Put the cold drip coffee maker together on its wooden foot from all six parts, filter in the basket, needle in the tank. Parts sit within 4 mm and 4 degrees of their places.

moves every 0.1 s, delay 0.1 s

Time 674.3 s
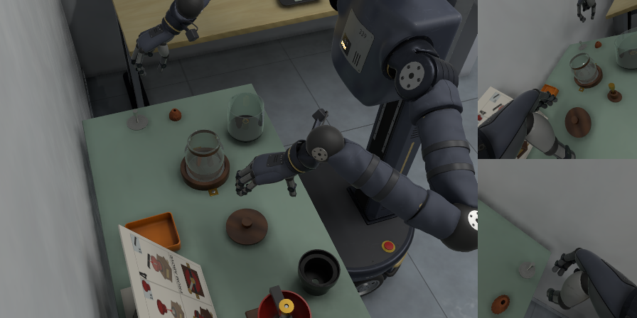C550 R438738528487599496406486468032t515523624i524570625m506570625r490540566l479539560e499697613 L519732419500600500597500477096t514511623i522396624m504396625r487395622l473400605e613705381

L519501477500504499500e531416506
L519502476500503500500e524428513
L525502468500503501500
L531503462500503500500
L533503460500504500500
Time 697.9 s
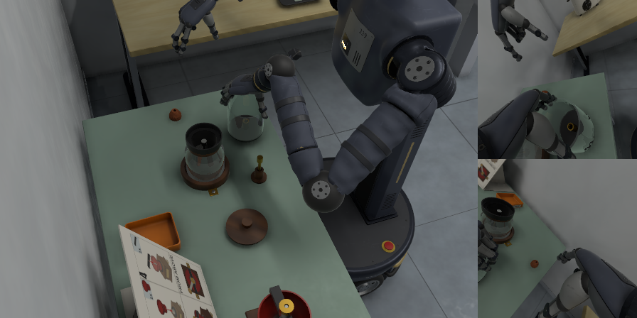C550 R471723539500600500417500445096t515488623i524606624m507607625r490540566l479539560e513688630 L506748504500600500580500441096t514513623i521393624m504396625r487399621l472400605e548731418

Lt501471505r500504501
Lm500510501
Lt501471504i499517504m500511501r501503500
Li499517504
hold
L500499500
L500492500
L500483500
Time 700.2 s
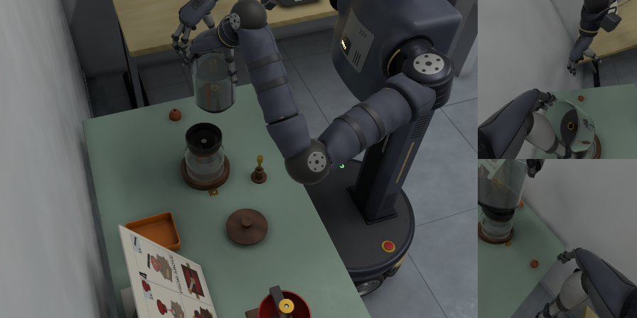C550 R471723539500600500417500445096t515488623i524606624m507607625r490540566l479539560e513688630 L484696479500600500580500440096t515511623i521395624m504396626r487401622l472400605e536700414

L476512472
L486520484
L495525494
L499523500
L500517500
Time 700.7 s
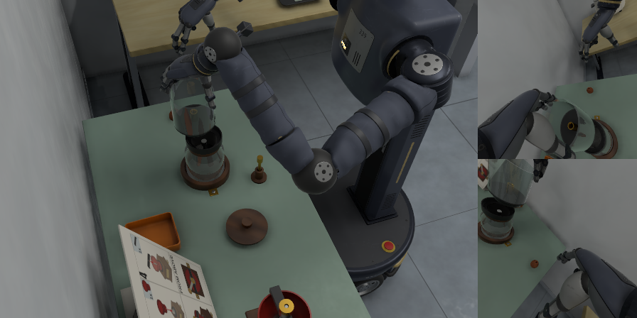C550 R471723539500600500417500445096t515488623i524606624m507607625r490540566l479539560e513688630 L473706467500600500580500440096t515511623i521395624m504396626r487401622l472400605e540706410

L501509500
hold
hold
hold
hold
hold
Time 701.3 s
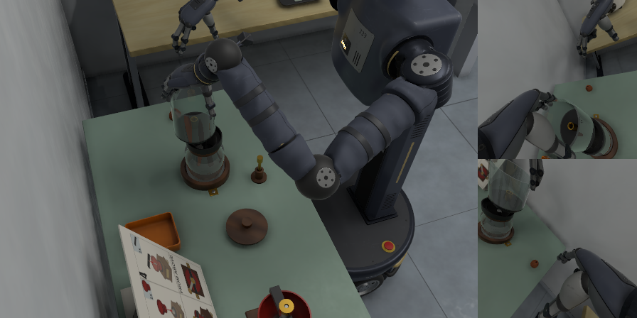C550 R471723539500600500417500445096t515488623i524606624m507607625r490540566l479539560e513688630 L473709467500600500580500441096t515511623i521395624m504396626r487401622l472400605e541707410

hold
L508502501
L515504501499500501500
L513505501
L508505501t499473504i500518504
L503505500
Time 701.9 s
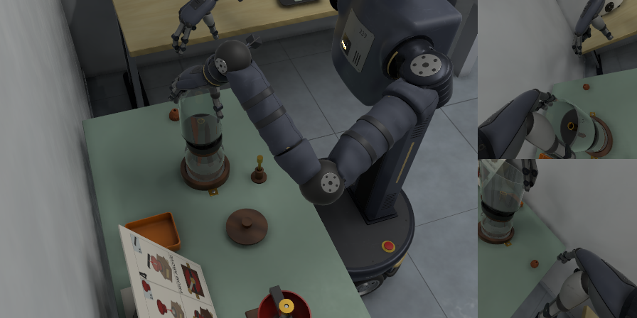C550 R471723539500600500417500445096t515488623i524606624m507607625r490540566l479539560e513688630 L478712467499600499580501441096t515511623i521395624m504397626r487401622l472400605e544710408

L501504500
L500504501
L500505501
L500506500
L500506500
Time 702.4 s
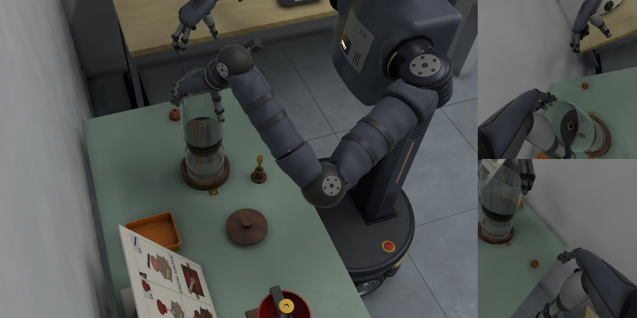C550 R471723539500600500417500445096t515488623i524606624m507607625r490540566l479539560e513688630 L478715467499600499580500441096t514511623i522395624m504397626r487401622l472400605e545712408

hold
hold
L500500500
Lt501473504
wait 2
Lt500487503i499508502m500505500r500501500
Lt499500500i500499500m500499500r500499500
Lt500501500i500498499m500498500r500498500l500499499
Lt500502499i500498498m500497499r500497500l500498499
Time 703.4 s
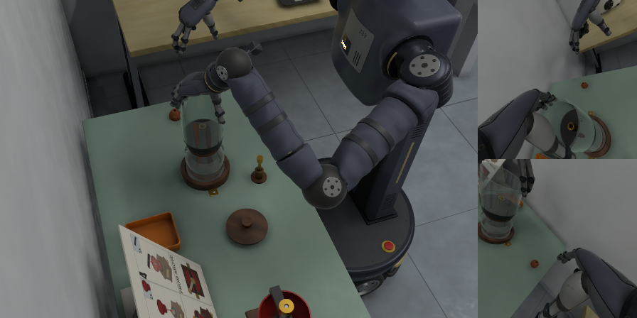C550 R471723539500600500417500445096t515488623i524606624m507607625r490540566l479539560e513688630 L478716468499600499580500441096t514514622i522392624m504395626r487400622l472400605e545712408

Lt500502499i500495497m500496498r500496500l500496498
Lt500505497i500491494m500492496r500489496l500492495
Lt501508494i500486491m500492496r500488495
Lt501506495r500490495
Lt501502498i500499499m500497498l500496497
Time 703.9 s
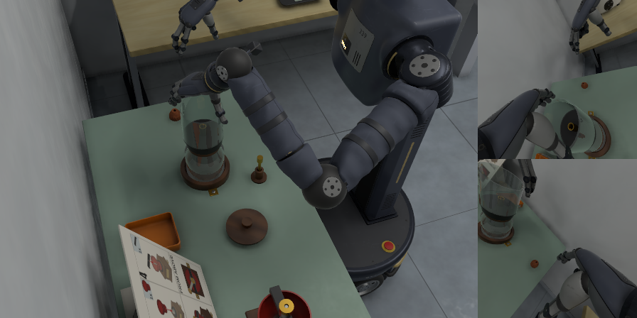C550 R471723539500600500417500445096t515488623i524606624m507607625r490540566l479539560e513688630 L478716468499600499580500441096t515523617i521381616m504386621r487387618l473394601e545712408

Lt500499500i500504503r500498499
Lt502499500
Ll499496497
L500494500t500499500
L500483500t498500500
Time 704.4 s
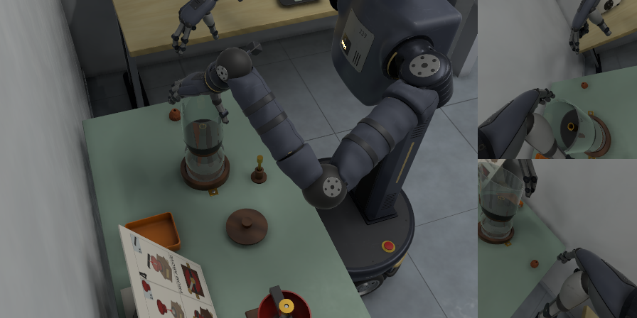C550 R471723539500600500417500445096t515488623i524606624m507607625r490540566l479539560e513688630 L478715467499600499580500441096t517521618i521385619m504385620r487384617l473392600e545712408

L500476500l499496497
L500477500
L500483500
Ll499497498
hold
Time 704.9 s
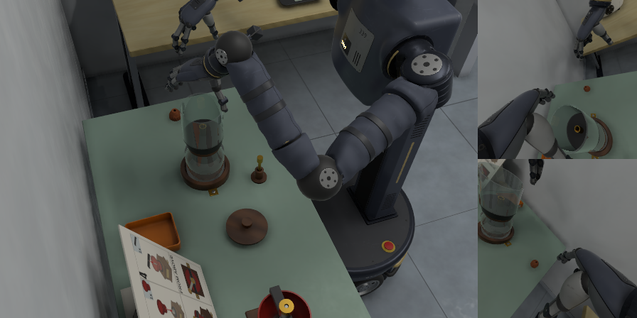C550 R471723539500600500417500445096t515488623i524606624m507607625r490540566l479539560e513688630 L478705468499600499580500441096t515521618i521385619m504385620r487384617l473389598e542706409

L500500500
hold
Li500501500
Lt500498502i500503502m501501501r500508502l500501501
Lt500495504i501506504m501504503r500541500l501521510
Lt500491505i502508505m502507504r501566479l505555505
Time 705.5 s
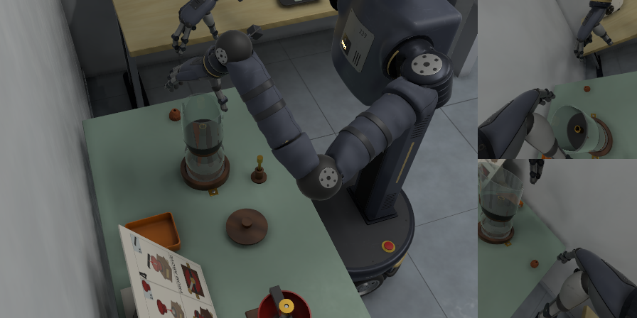C550 R471723539500600500417500445096t515488623i524606624m507607625r490540566l479539560e513688630 L478705468499600499580500441096t515520619i522387621m505386621r487399619l472392600e542706409

Lm502507504r503561453l507569477
Lr504533452l505548456
Lr503509471l504519460
Lr500501490
Lm500501500r500500497l501500494
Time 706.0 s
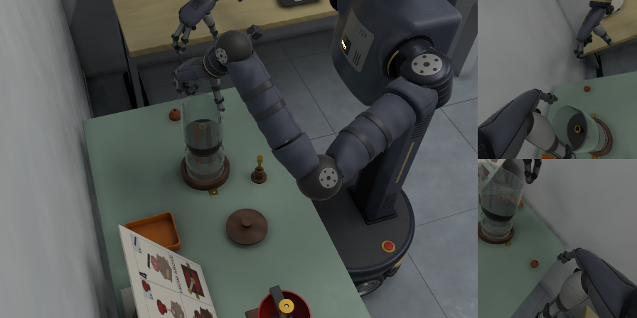C550 R471723539500600500417500445096t515488623i524606624m507607625r490540566l479539560e513688630 L478705468499600499580500441096t515512623i523395624m506393625r490460568l478461563e542706409

L506497499500502500500t500488501i500509501m500509500
L517490497501505500500i500512501m500513500
L530485494502508501500t500488501i500512500m500512500
L541484492503510501500t500489500i501510499m500512500e518499481
L547488492503512501500t500489500i501511500m500512500
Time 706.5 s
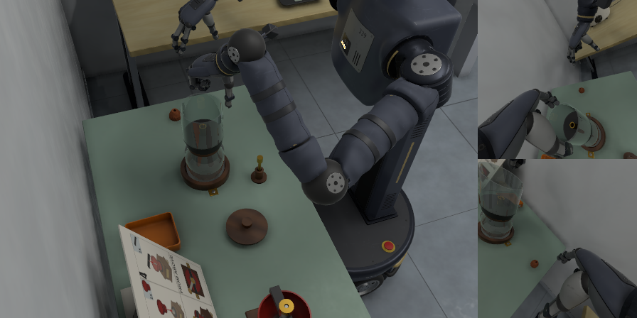C550 R471723539500600500417500445096t515488623i524606624m507607625r490540566l479539560e513688630 L490700466498600502573503432074t515498625i523410625m506408625r490460566l479461560e547706403

L550493491503514502500t500489500i500512500m500512500
L547505491503514502500t500489500i500513500m500512500
L542520492502512501500t500490500i500512500m500512500
L531534495501508500500t500490500i500505500m500505500
L516544498501504500500t500498500i500504500m500505500
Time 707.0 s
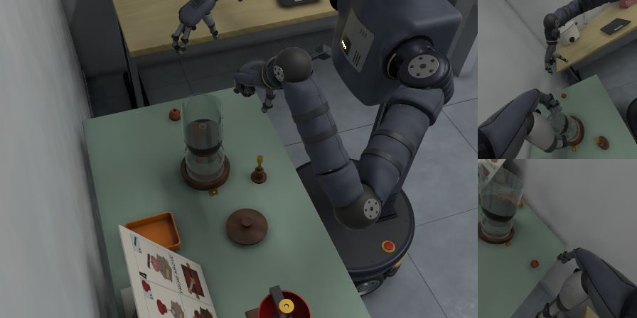C550 R471723539500600500417500445096t515488623i524606624m507607625r490540566l479539560e513688630 L513706462495600507556509418039t515481624i524427625m506426625r490460566l479461560e564715394

L505550499501502499500t500497500m500503500
L501551500500501499500m500502500l500500499
L500550500t501488498i499506499m500505499r500500498l500500498
L500549500t501497500i500501500m500502500r500500499l500500499
L501543500t500501500i500499500m500500501
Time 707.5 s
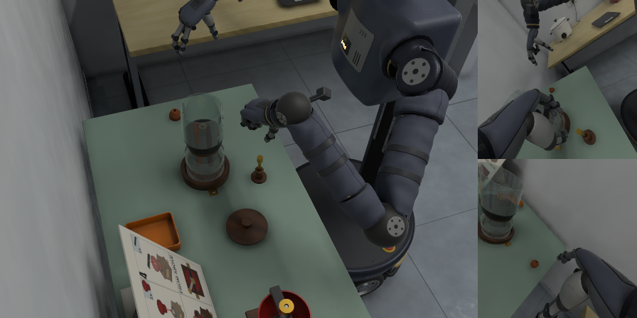C550 R471723539500600500417500445096t515488623i524606624m507607625r490540566l479539560e513688630 L515734462496600507555509417026t515473624i523432625m506431625r490460565l479461559e580729394

L500532500m500498501r500500501l500500501
L500520500m500499500
hold
L500501500
hold
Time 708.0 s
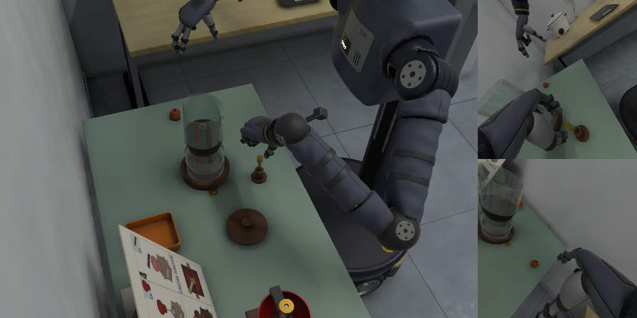C550 R471723539500600500417500445096t515488623i524606624m507607625r490540566l479539560e513688630 L515744462495600507555509417033t515477624i524429625m506429625r490460566l478461560e585732395

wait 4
L500511500
L499523500
L499525500
L500521500e509510505
L501513500
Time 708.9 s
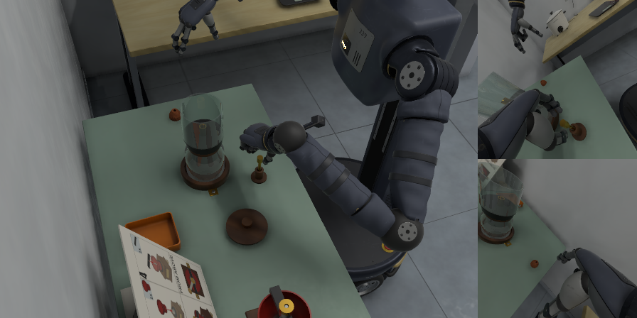C550 R471723539500600500417500445096t515488623i524606624m507607625r490540566l479539560e513688630 L514753462496600507555509417033t515477624i524429625m506429625r490460566l478461560e589736396

hold
hold
Lt500496500i500503500m500504500
Lt500495500i500504500m500505500
Lt500495500i500504500m500505500
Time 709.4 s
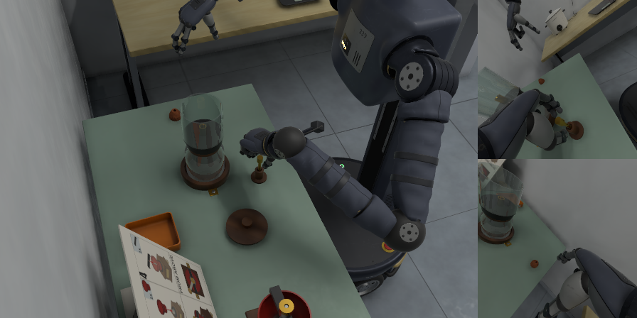C550 R471723539500600500417500445096t515488623i524606624m507607625r490540566l479539560e513688630 L514755462495600507555509417027t515475624i524432625m506433625r490460566l478461560e590736397

Lt500496500i500504500m500505500
Lt500496500i500504500m500505500
Lt500496500i500504500m500505500
Lt500496500i500504500m500505500
Lt500496500i500504500m500505500
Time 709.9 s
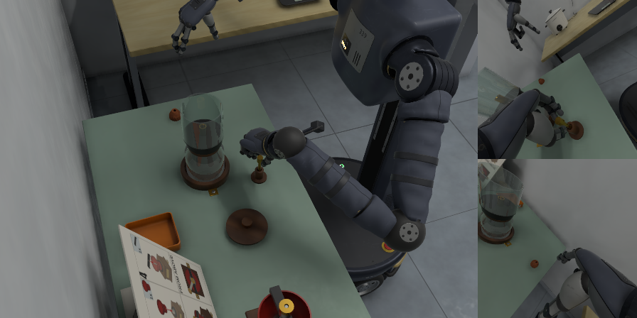C550 R471723539500600500417500445096t515488623i524606624m507607625r490540566l479539560e513688630 L514755462495600507555509417014t515468624i524438625m506440625r490460566l478461560e590736397

Lt500496500i500504500m500505500
Lt500501500i500505500m500501500
Li500505500
Li500505500
Lt500494499i500500499m500503499
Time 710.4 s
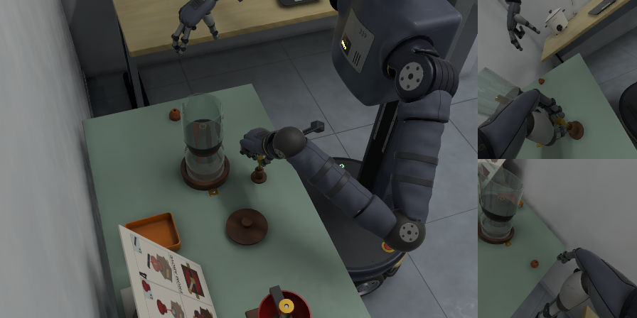C550 R471723539500600500417500445096t515488623i524606624m507607625r490540566l479539560e513688630 L514755462495600507555509417011t515469625i524444626m506442626r490460566l478461560e590736397

Lt501488497i499501499m500505498r500500497l501500498
Lt501492498i499499499m500504498
Lt501493498i499502499r500500497l501500497
Lt500493498i499504499m499505498r500500497l500500497
Lt500492498r500500497
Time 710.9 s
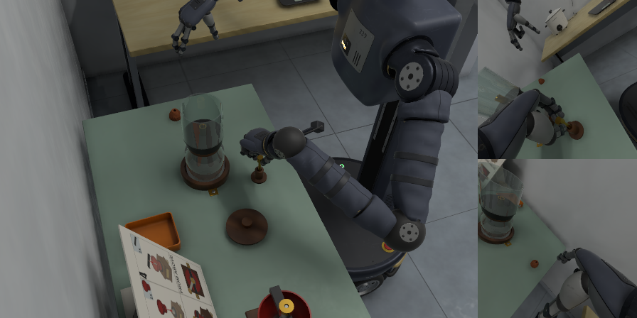C550 R471723539500600500417500445096t515488623i524606624m507607625r490540566l479539560e513688630 L514755462495600507555509417009t516466624i524442625m507443625r490460563l479461557e590736397

Lr500500497l500500498
L500498501r500500497l501499498
L500491500
L500483500r500499498l500499498
L500479500
